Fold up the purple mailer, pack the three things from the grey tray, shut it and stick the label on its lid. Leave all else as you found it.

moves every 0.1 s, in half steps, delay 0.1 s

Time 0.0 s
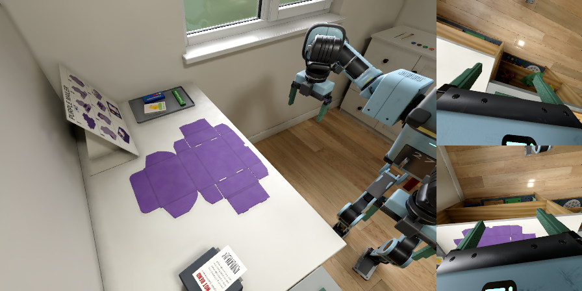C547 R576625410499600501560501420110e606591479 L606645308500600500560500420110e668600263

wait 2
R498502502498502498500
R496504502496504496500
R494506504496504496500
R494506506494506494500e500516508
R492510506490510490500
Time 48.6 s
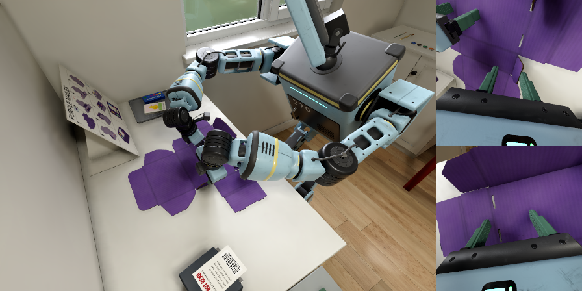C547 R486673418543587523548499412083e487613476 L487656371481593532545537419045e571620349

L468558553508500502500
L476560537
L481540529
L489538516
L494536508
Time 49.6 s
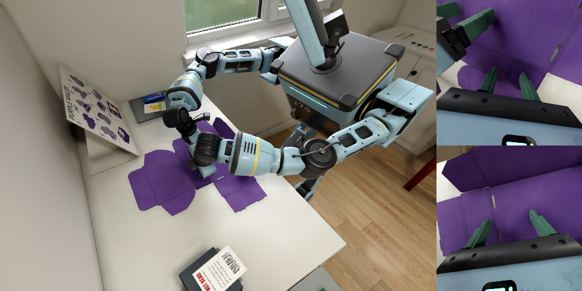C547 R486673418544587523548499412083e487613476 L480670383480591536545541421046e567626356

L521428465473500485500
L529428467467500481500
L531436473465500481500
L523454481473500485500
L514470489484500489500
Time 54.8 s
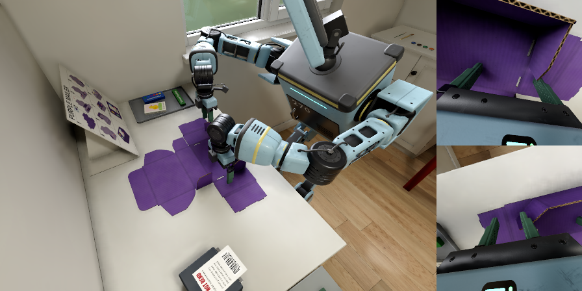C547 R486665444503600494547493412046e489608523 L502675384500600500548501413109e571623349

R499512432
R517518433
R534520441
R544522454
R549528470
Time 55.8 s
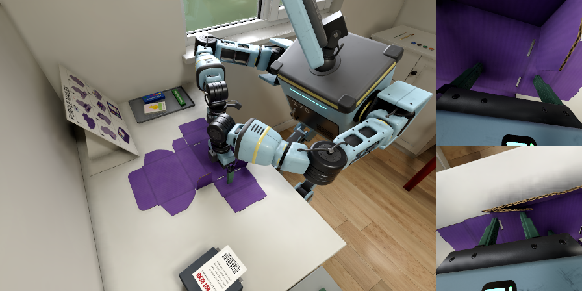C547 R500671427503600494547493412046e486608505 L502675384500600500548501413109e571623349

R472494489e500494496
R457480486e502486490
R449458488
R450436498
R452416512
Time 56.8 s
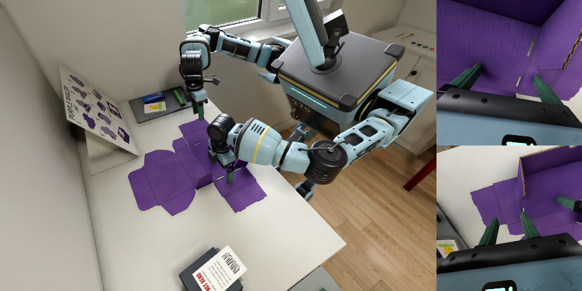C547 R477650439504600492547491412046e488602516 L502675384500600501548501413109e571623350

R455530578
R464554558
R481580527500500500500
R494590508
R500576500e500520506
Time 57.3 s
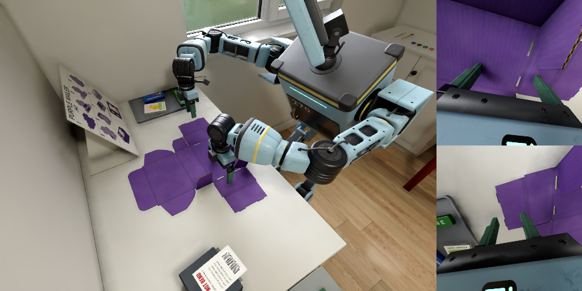C547 R469666455505599491547490412046e492612531 L502675384500600501548501413109e571623350

R500554500e498512498
R498536498e498508498
R498524500
R498510498
hold
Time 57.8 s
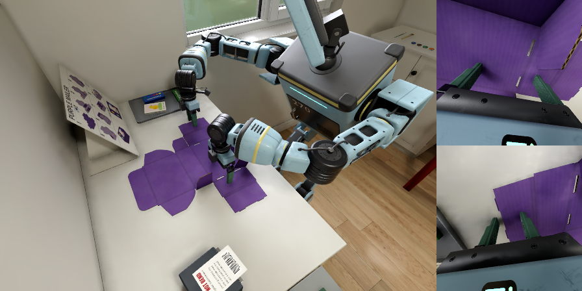C547 R469674455504600491547490412046e492614531 L502675384500600500548501413109e571623350

hold
R502506488
R503506478
R505506474
R505504478
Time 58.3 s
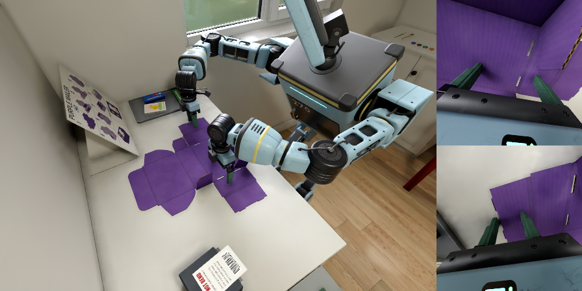C547 R469674452504600492546491412047e491614529 L502675384500600500548501413109e571623350

hold
hold
R503490486494498496500
R503476486492498494500
R505460482488500494500
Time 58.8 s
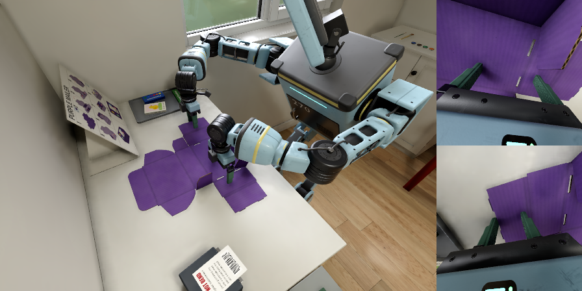C547 R470673452505600492546491412048e490613528 L502675384500600500549501413109e571623349

R509454476484500493500
R513454469482498491500
R517458463482498491500
R520464457480500489500e500492496
R520472455480500489500e500494498
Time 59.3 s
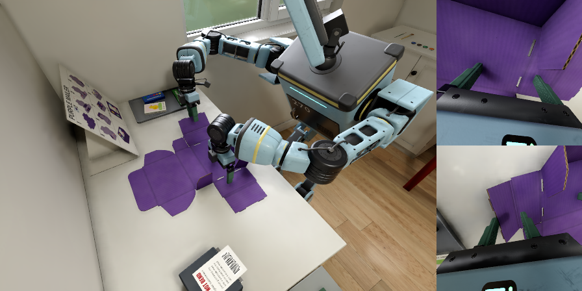C547 R472661447510598481546478414047e491612529 L502675384500600500549501413109e571623349

R507482480484498491500e504498510
R490494510486498493500
R476526539490500494500
R468562555494500496500
R476574543496500498500
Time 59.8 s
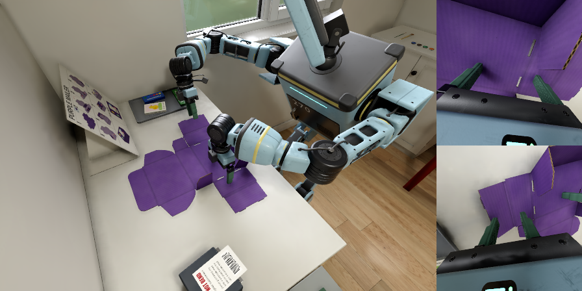C547 R470663451517594469544465417046e494614536 L502675384500600500549501413109e571623349

R487564525496500498500
R494536508
R496512502
hold
hold
R504500490494500496500
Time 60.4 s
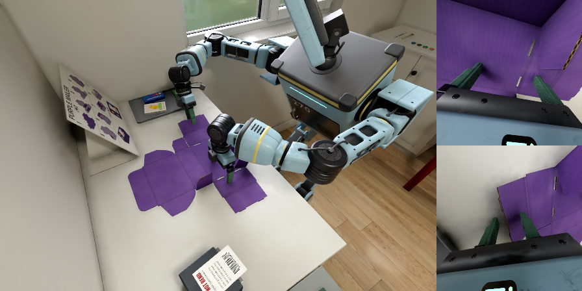C547 R468672454517593467544463418046e495618539 L502675384500600500549501413109e571623350

R509496480488500492500
R509484478484500491500
R509472478478500489500
R509474478475502487500
R513484473475500485500
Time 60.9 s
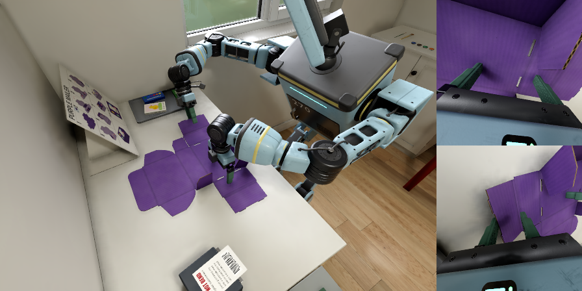C547 R470668450523587456541451423046e496618540 L502675384500600501549501413109e571623350

R519494463480500489500e496502494
R522502455486500493500
R522496455
R520486461498500498500
R519474463502500500500
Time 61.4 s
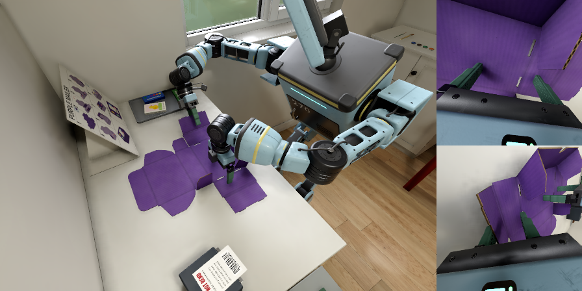C547 R475665441530577444536436432047e495619538 L502675384500600500549501413109e571623349

R520470459506500504500
R520472457516500507500
R522478455522498511500
R520482455529500517500e477458431
R520486455531500519500e479452421
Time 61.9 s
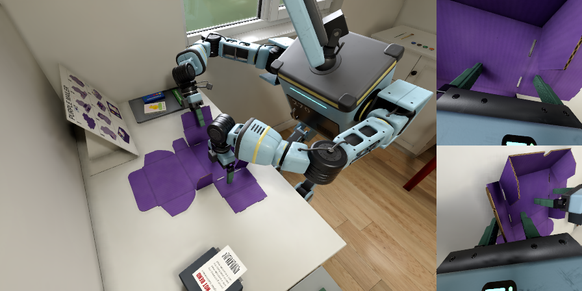C547 R481658431526585453540447425046e491614529 L502675384500600500549501413109e571623349

R522490453533500519500e482454413
R520494457531500517500e488456412
R507482482522500511500
R490462510512500508500
R475444529510500506500
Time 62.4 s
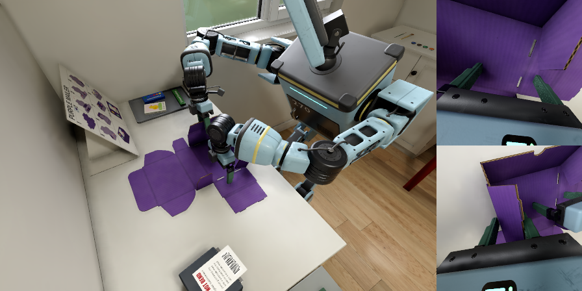C547 R486654421512597478546475415046e487603509 L502675384500600501549501413109e571623350

R461436534512500506500
R433458519512500506500
R406486504510500506500e499490468
R392506496510500506500e496496454
R396518496508500506500e494504450
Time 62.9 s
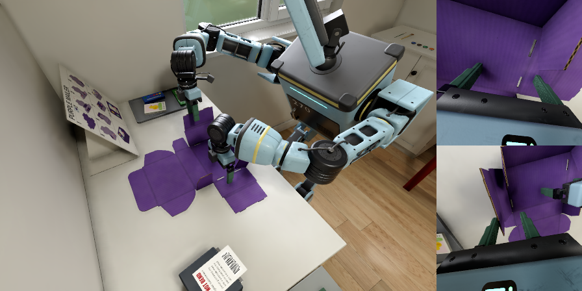C547 R472643427507599488547486413046e488598506 L502675384500600500549501413109e571623350

R426552497506500504500
R458586498
R480606499502500502500
R492606500e492538500
R500588500
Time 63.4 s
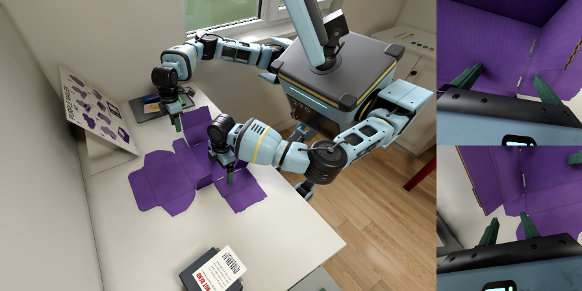C547 R456658426505600493547491412046e486605499 L502675384500600500549501413109e571623350

R500564500
R498548500
R498532500
R498516498
hold
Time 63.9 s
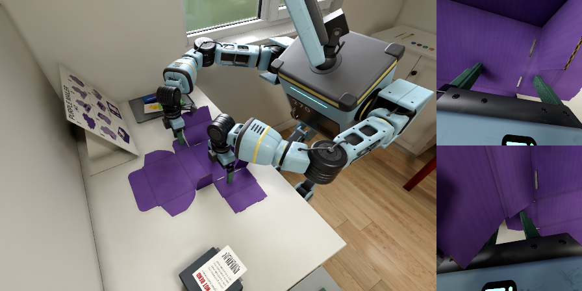C547 R456674426504600493547492412046e485611499 L502675384500600500549501413109e571623350

hold
R507508486
R515506473
R517504469
R511504478
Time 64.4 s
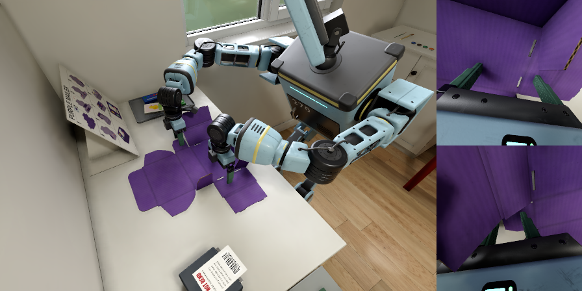C547 R457674424504600493547493412046e485611496 L502675384500600500549501413109e571623350

R505504486
R505504486
hold
hold
R506494488494500496500
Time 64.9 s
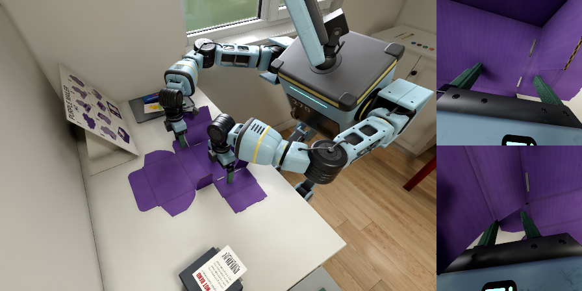C547 R457674423503600495546494412048e485611495 L502675384500600500549501413109e571623349

R507482486490500494500
R507470484482498491500
R509464482475498487500
R511466480473500485500e499498528
R513466475473500485500
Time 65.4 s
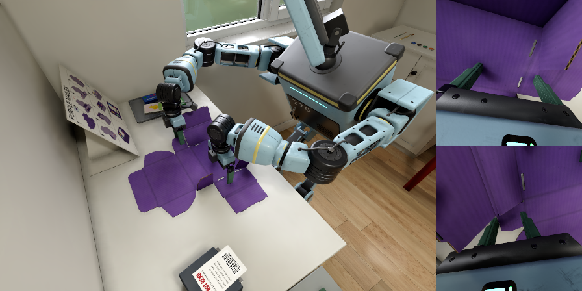C547 R458668422509598483546481413048e485610501 L502675384500600501549501413109e571623349

R517470469477500487500
R521478465482500489500
R524488457486498491500
R528496449490498492500
R533506437490498492500
